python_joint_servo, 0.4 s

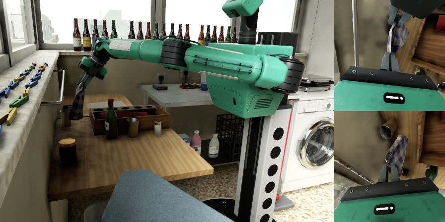R joints 96 62 -90 94 -88 53 -51, 719 -352 216, 57 34 -75, -82 22 -52, 9. L joints 100 -19 -95 47 78 -69 -26, 722 -262 220, 51 -17 -84, -85 5 -52, 3. Torso joints 590. Camera 828 925 450, -38 -88 -28, -92 39 3
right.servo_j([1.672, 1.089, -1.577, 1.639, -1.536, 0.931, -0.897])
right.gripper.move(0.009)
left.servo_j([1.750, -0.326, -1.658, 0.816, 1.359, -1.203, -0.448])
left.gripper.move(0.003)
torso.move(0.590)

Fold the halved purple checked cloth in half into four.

right.servo_j([1.662, 1.113, -1.581, 1.678, -1.553, 0.918, -0.878])
right.gripper.move(0.001)
left.servo_j([1.747, -0.301, -1.665, 0.887, 1.342, -1.202, -0.396])
left.gripper.move(0.000)
